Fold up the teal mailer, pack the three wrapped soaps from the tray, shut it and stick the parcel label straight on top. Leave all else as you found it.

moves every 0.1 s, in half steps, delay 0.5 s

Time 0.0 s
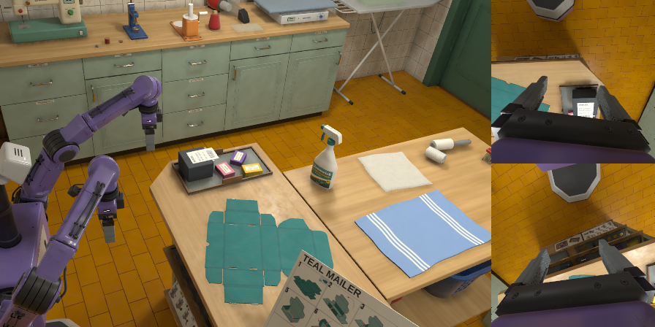C539 R424764491500600500477500597094e400743417 L436758594500600500477500597094e372741555

hold
R500498500 L500498500
R500492500e500492500 L500492500e500492500
R500484500e500484500 L500484500e500484500
R500472500e500472500 L500472500e499472498
R500462500e500462500 L500462500e499462498
R500452500e500452500 L500452500e499452498
R500444500e500446500 L500444500e501446502
R500436500e497440502 L500434500e500444507
R500430500e504442502 L500428500e501444513
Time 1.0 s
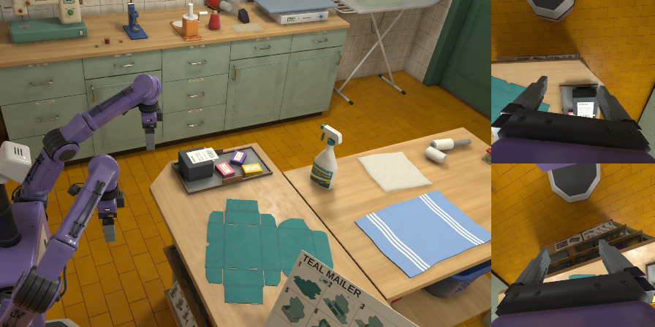C539 R424763491500600500477500597094e400742418 L436757595500600500477500597094e372740555

R500430500e504442502 L500430500e501440509
R500432500e504440500 L500432500e500438504
R499436498e500438500 L500438500e500438500
R499436498e502438499 L499436498e501438502
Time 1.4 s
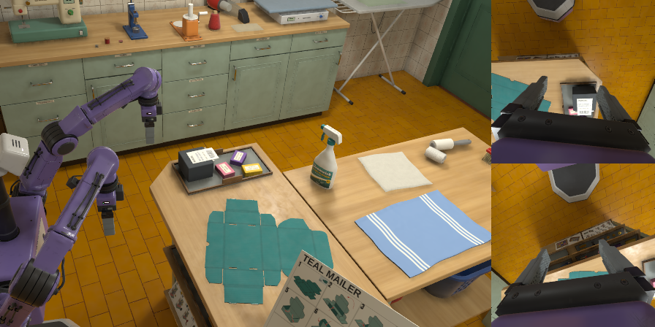C539 R424756491500600500477500597094e400735418 L436750595500600500477500597094e372734555

R499436498e500438500 L500436500e500438500
R500436500e500438500 L500436500e500438500
R500436500e500438500 L500436500e500438500
R500436500e500438500 L500436500e500438500
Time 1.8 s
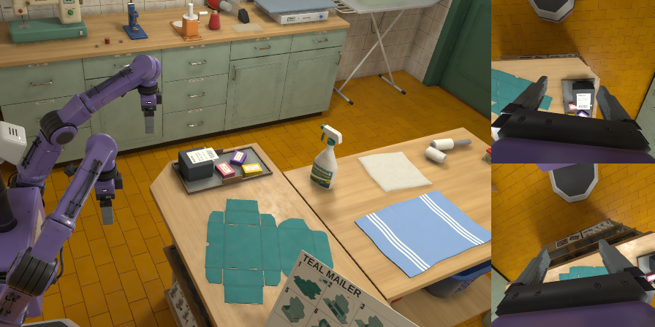C539 R424745491500600500477500597094e400726418 L436739595500600500477500597094e372724557

R500436500e500438500 L500436500e498438501
R500434500e500438500 L500434500e499438503
R500438500e497436499 L500438500e499438498
R500438500e498438501 L500438500e500438500
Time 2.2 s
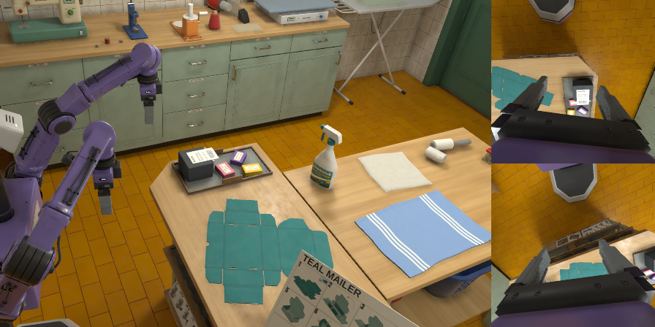C539 R424735491500600500477500597094e400716418 L436729594500600500477500597094e372714557

R500438500e498438501 L500438500e500438500
R500436500e500438500 L499436498e500438500
R500434500e500438500 L499434498e500438500
R500436500e500438500 L499436498e500438500
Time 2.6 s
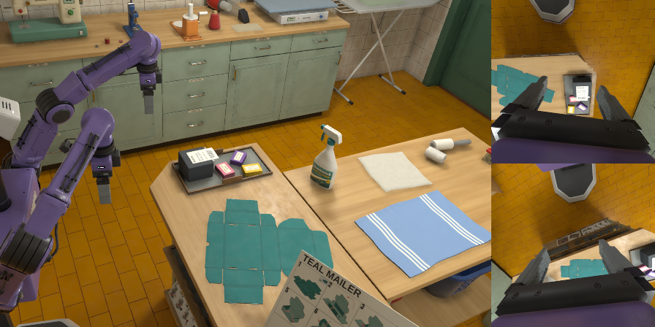C539 R424725491500600500477500597094e401706418 L436719595500600500477500597094e372704557

R500436500e498438501 L500438500e500438500
R500438500e497436499 L500440500e499438498
R500438500e498438501 L500438500e500438500
R500436500e500438500 L498436501e501438502
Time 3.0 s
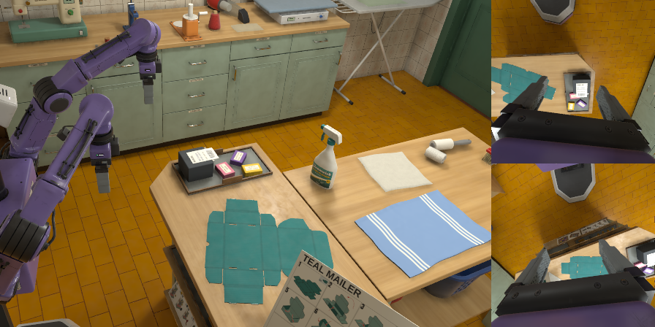C539 R424715491500600500477500597094e400696418 L436709594500600500477500597094e372695557

R500436500e500438500 L498436501e500438500
R500436500e500438500 L500436500e501438502
R500438500e497438499 L500438500e500438500
R500438500e497438499 L500438500e500440500
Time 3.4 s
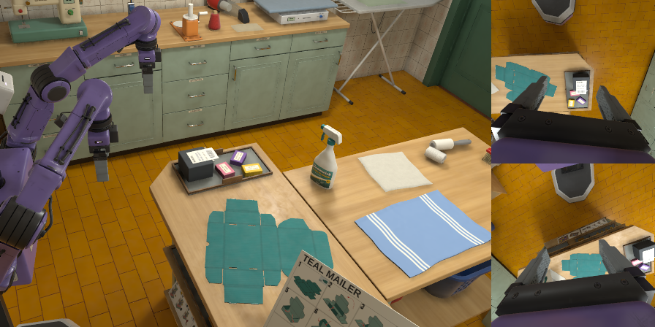C539 R424705491500600500477500597094e400686418 L436699594500600500477500597094e372685557

R500438500e497438499 L500438500e500440500
R500442500e495436499 L500442500e500438496
R500448500e498440497 L500448500e498438489
R499458498e500450496 L500458500e498446489
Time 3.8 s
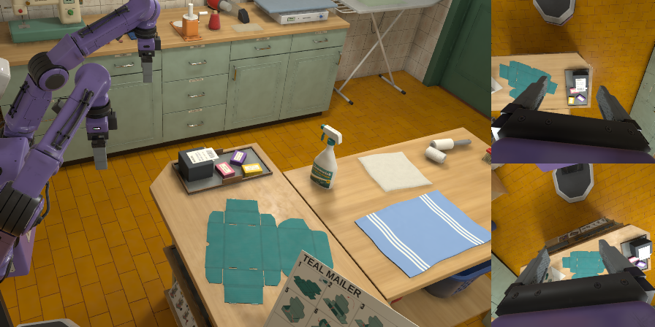C539 R424696491500600500477500597094e400676418 L436689594500600500477500597094e372675557

R499470498e502464496 L500468500e499460491
R500480500 L499480498e500476496
hold
L500496500
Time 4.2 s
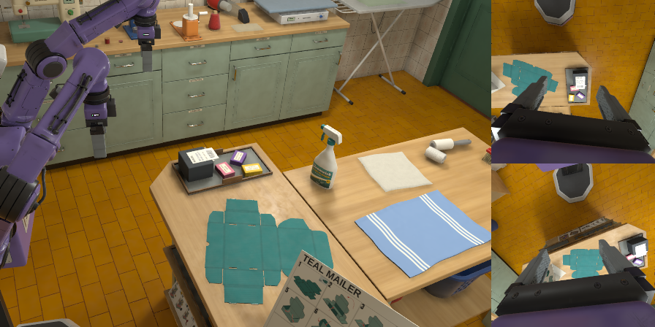C539 R424686491500600500477500597094e400667418 L436680594500600500477500597094e372665557

hold
hold
hold
hold
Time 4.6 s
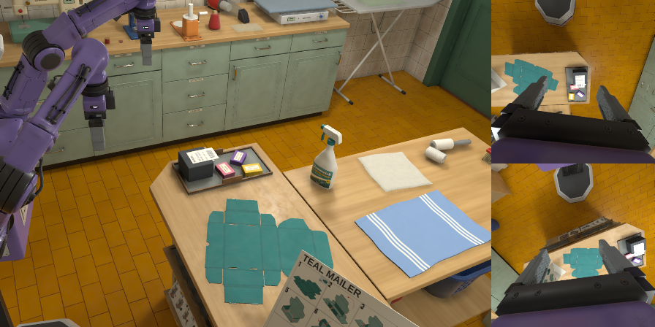C539 R424682491500600500477500597094e400660417 L436675594500600500477500597094e372658555

B500500503
B500500514
B500500532
L498500504 B500500550
L495500507 B500500563
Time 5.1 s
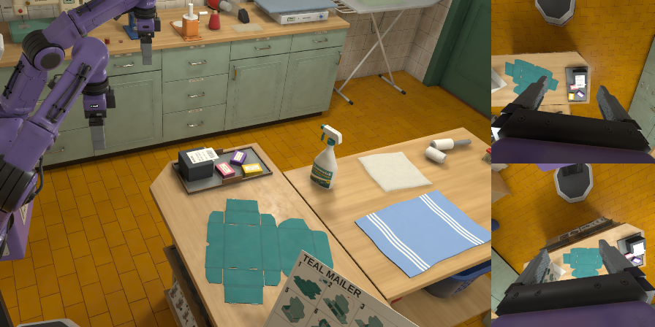C539 R424681491500600500477500597094e400659418 L436675595500600500477500597094e372658555

B500500570
R498500504 B500500573
L497498499 B500500571
B500500564
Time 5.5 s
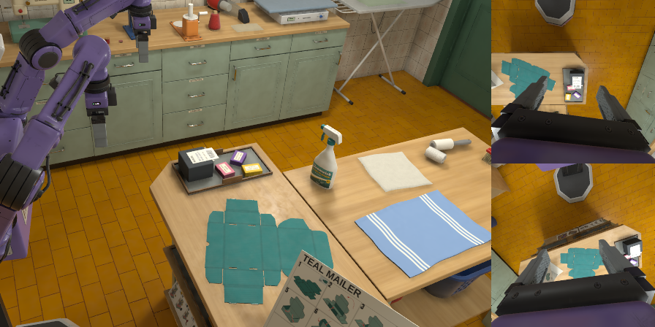C539 R424681495500600500472500596094e403659420 L430675599500600500472500596094e369658557

B500500551
B500500534
L503500498 B500500516
R502498496 B505500504
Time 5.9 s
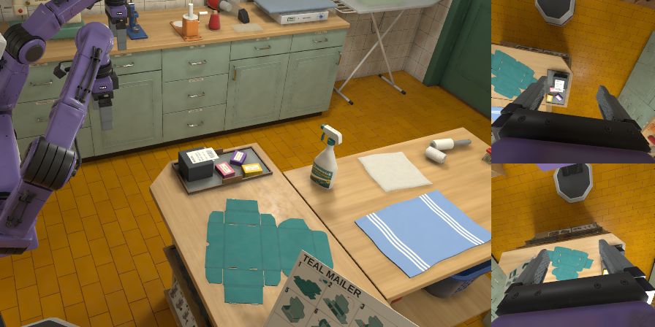C539 R421681513500600500454500589094e414659434 L406675617500600500454500589094e356658562

R503498494 L506500494 B515500499
R505500497 L508500498 B529500499
B541500499
B551500499
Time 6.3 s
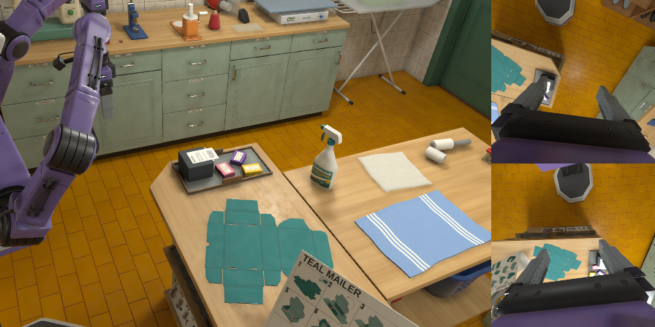C539 R416681525500600500443500582094e422659447 L389675625500600500442500582094e345658564

B559500499
B566500499
B570500499
B571500499
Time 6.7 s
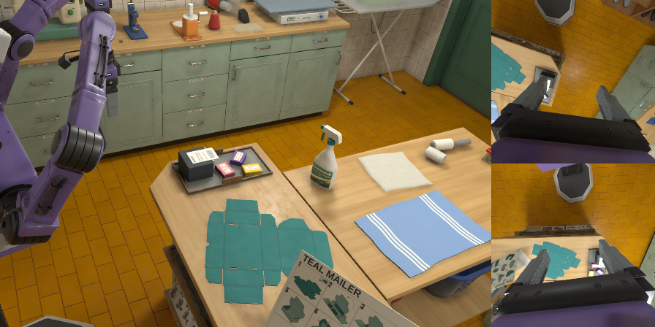C539 R421681527501600501442500582094e426659450 L394674628501600501442500582094e349658567

B569500500
B566500500
B560500500
B552500500
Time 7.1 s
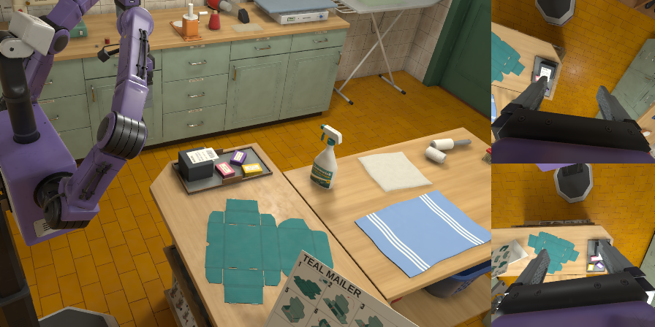C539 R443681542500600500443500582094e445659463 L415675643500600500442500582094e368658581

B541500500
B530500500
B517500499
B507500497
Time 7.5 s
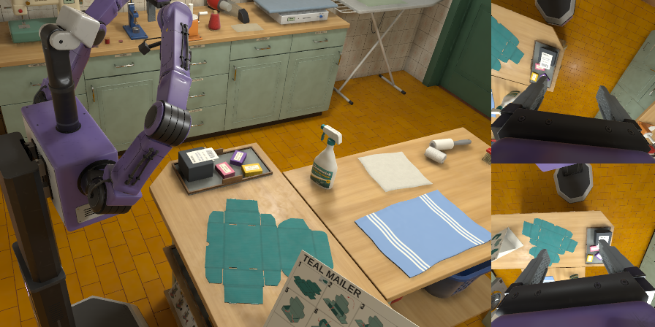C539 R466682558500600500443500582094e468659479 L439675659500600500443500582094e391658597

B500500490
B499500477
L500498496 B499500463
R505500497 B500500450
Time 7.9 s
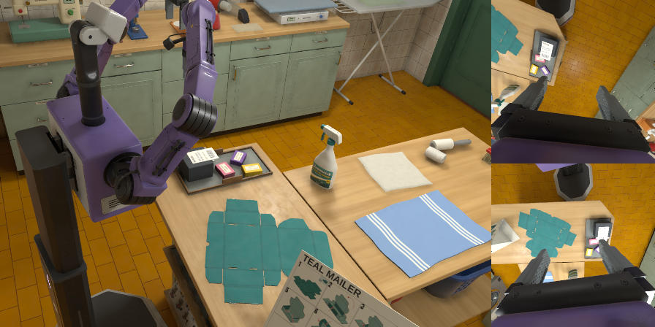C539 R479682567500600500443500582094e482659489 L452676668500600500443500582094e405658607

B500500440
L507500496 B500500431
R500500496 B500500425
B500500420
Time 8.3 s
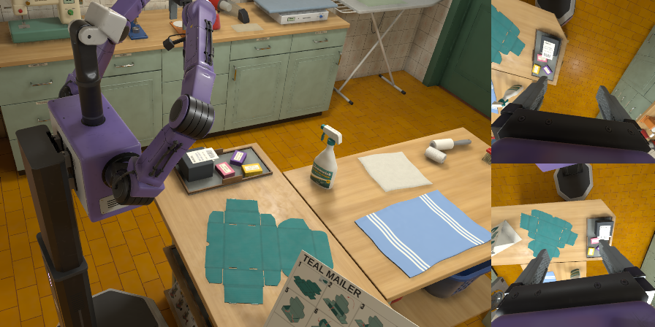C539 R479681564500600500446500584094e482659488 L456675666500600500446500584094e408658607

B500500418
B500500417
B500500420
B500500425
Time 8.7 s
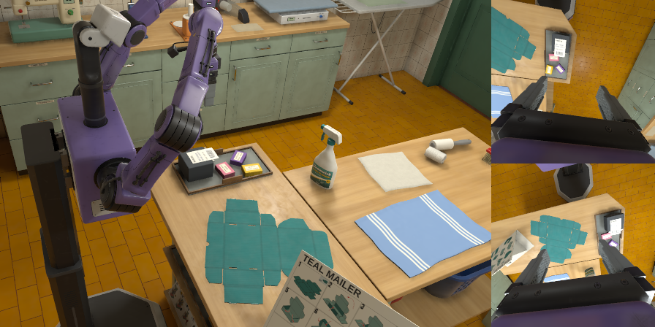C539 R485681549500600500461500592094e474659475 L480675653500600500461500592094e420658605

B500500433
B500500442
B500500452
B500500464
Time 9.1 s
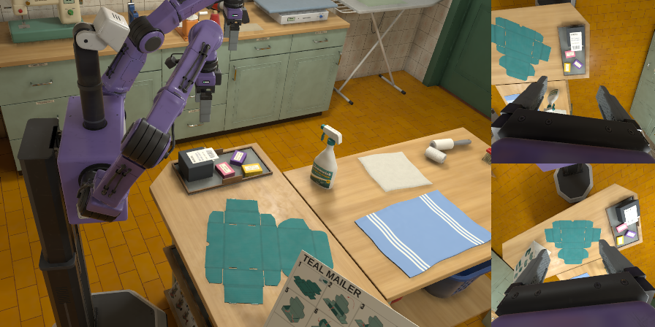C539 R486681528500600500483500599094e459659458 L505675630500600500483500599094e436658597

L500500504 B500500477
R500500504
L498500508
hold
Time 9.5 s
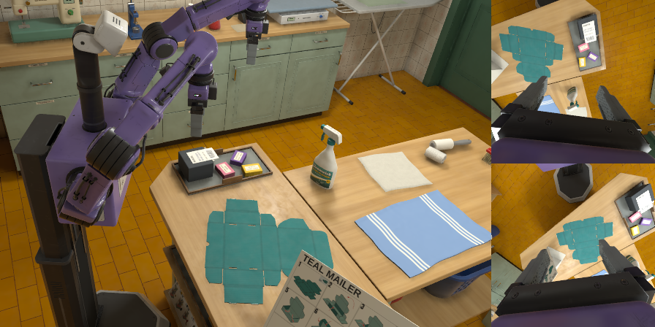C539 R483681511500600500502500600094e444659447 L521675609500600500501500600094e448658588

L498500504
R500498500
hold
L501500497
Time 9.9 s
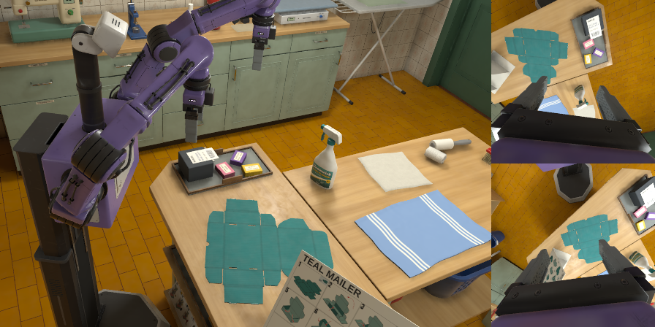C539 R482681507500600500507500600094e437659444 L525675602500600500507500600094e452658584

R500500500
hold
hold
hold
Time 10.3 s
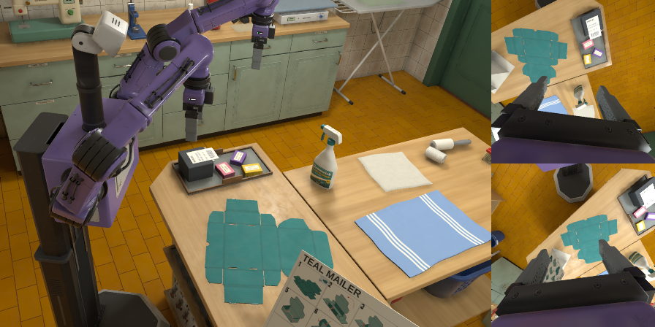C539 R482681507500600500507500600094e438659444 L524675603500600500507500600094e452658584

hold
hold
R502502499
R506504499499504498500
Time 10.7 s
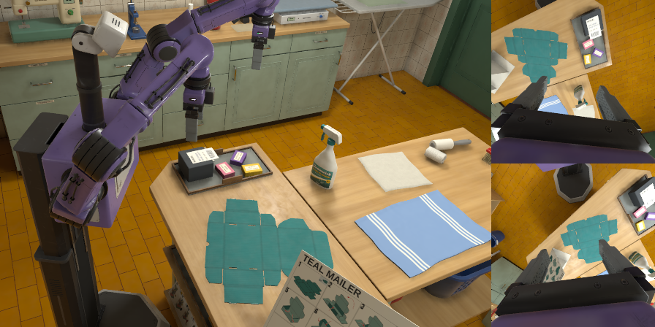C539 R482681507500600500507500600094e438659444 L525675603500600500507500600094e452658584

R514508496497508495500
R523514496495512491500
R533520493493516488500
R542526492494522485500e519510496
R550532490492526482500e523514496
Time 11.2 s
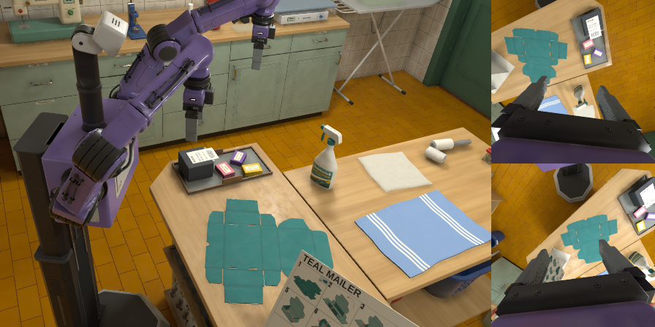C539 R482681507500600500507500600094e438659444 L525675603500600500507500600094e452658584

R559536489493530479500e528518493
R567538489494534473500e527518494
R575542489494536469500e528520493
R580544491496538465500e531522494
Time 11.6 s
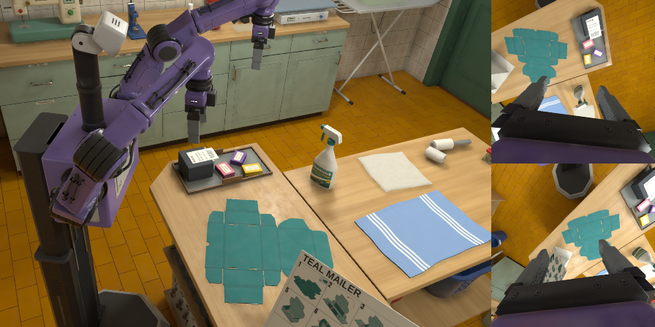C539 R485683507504600498512502599094e438660444 L525675603500600500507500600094e452658584

R584544493499540462500e533524493
R589544498503542457500e536528491
R593544502507542452500
R596544507512542449500
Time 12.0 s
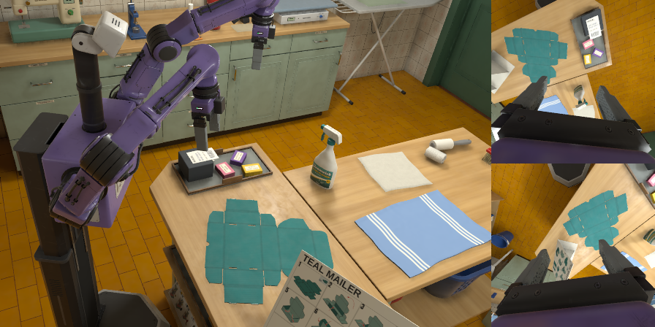C539 R494688505513599492528504596094e442662444 L525675603500600500507500600094e452658584

R596542514519540445500
R594540522527536443500
R589536534533532442500e543546487
R584534546542528441500
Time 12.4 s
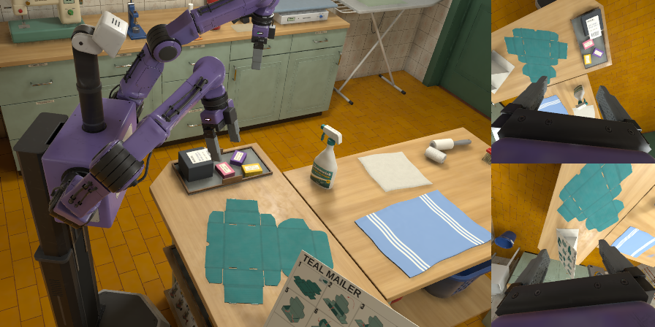C539 R506695504529595486548498588094e447665443 L525675603500600500507500600094e452658584

R577530557549524442500
R568526570560518445500
R554522582569510447500
R540514594576502452500e536560486
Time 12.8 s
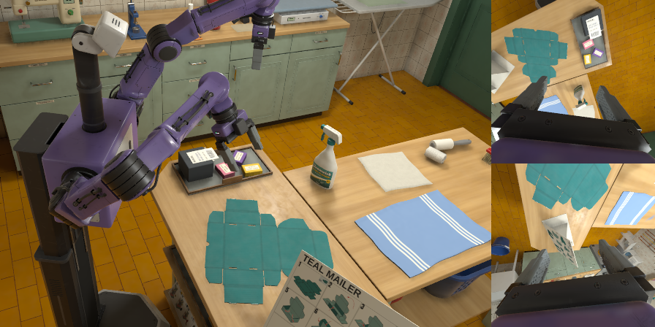C539 R521702505551585484563476574094e453670442 L525675603500600500507500600094e452658584

R526502610581490453500e532558488
R515476630582472450500e528552493
R503442646567448443500e522538499
R493408652538428434500e513516506
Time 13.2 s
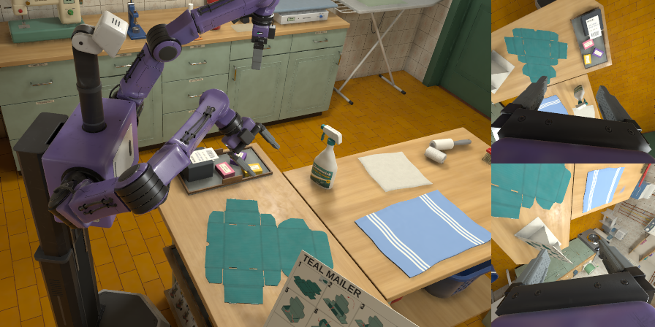C539 R534707513573568493560442555094e460678440 L525675603500600500507500600094e452658584

R477390649505418424500e504492514
R459394641477414416500e496476521
R441412631457414414500e491468524
R427444618444416415500e489464525
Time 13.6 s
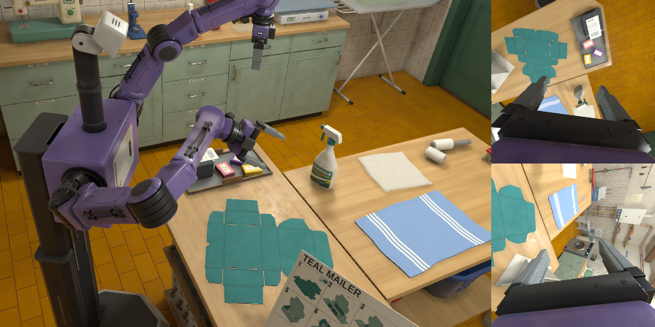C539 R540708528588544518539412525094e465687439 L525675603500600500507500600094e452658584

R418478602434420418500e487464526
R416516583426424423500e487464526
R422550561418428430500
R434576533411434433500
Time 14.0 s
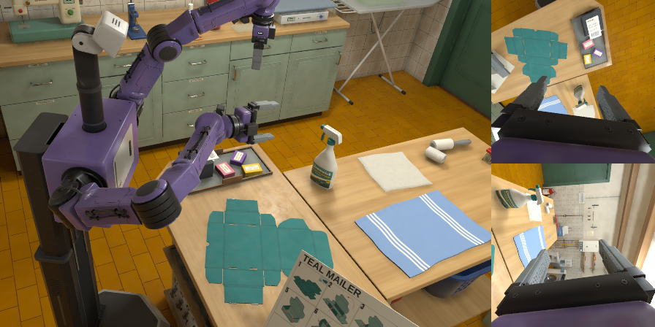C539 R539693551583508555496402520094e467687441 L525675603500600500507500600094e452658584

R450596506405440439500e483466526
R470610476401448444500e482466524
R490616446397456449500e482470524
R510616421396464456500e483470526
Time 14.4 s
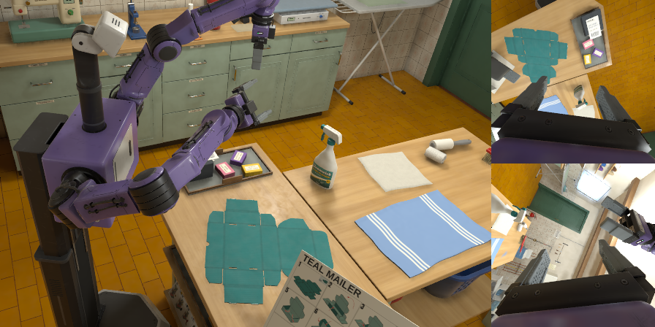C539 R527687569553500585444425535094e465682445 L525675603500600500507500600094e452658584

R520610403397474465500e484472528
R525606391400486479500e487476530
R524600389407502491500e494482534
R518596395416518502500e500492537
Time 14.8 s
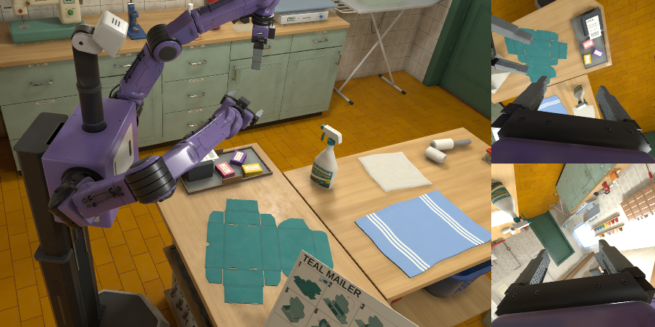C539 R518700572527530591412469536094e463676449 L525675603500600500507500600094e452658584

R512584408428532507500e508498537
R507572424441540506500e510504538
R505558437451542503500e513506534
R505546449461542500500e512506532
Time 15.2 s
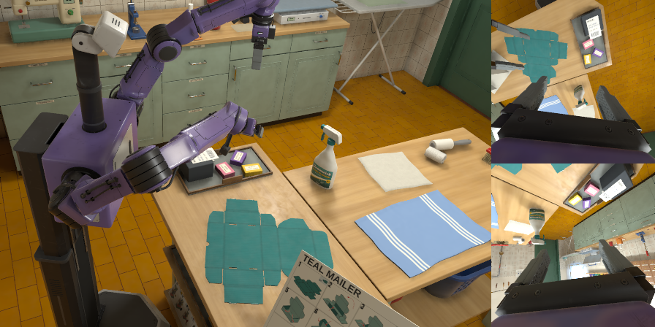C539 R520717559524570568404506527094e460672452 L525675603500600500507500600094e452658584

R505536456467540496500e511508528
R506528462473536493500e512508525
R506522466476532491500e510508522
R506514471479528491500e509506520
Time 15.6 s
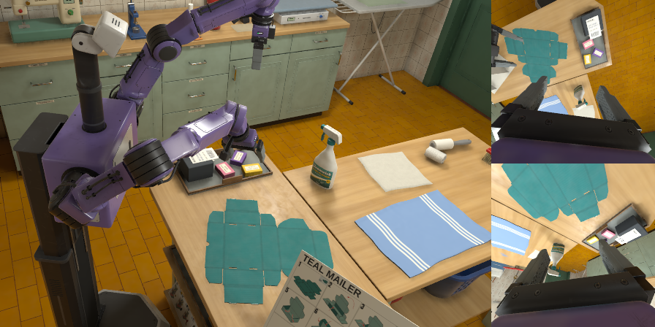C539 R522731544528591531407517534094e461672457 L525675603500600500507500600094e452658584

R507510475483524491500e507506517
R505506481486520492500e505504513
R505504485491516492500e504504511
R503502489492512493500e502502508
